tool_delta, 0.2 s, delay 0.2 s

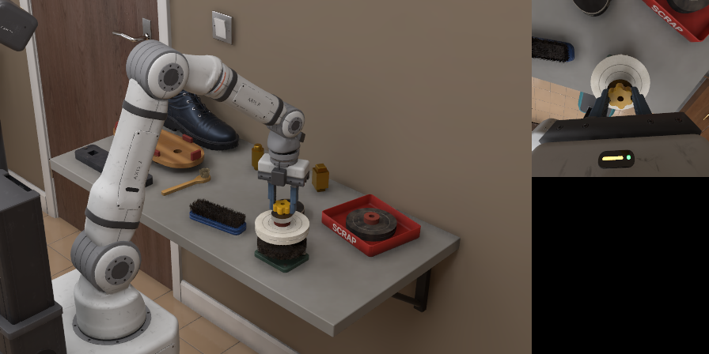R 49 1023 1718, 0 100 0, 94 0 -33, 39. Base. Camera 1169, 0 48 88, 100 -1 0

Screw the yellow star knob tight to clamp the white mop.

R496498500499499602490
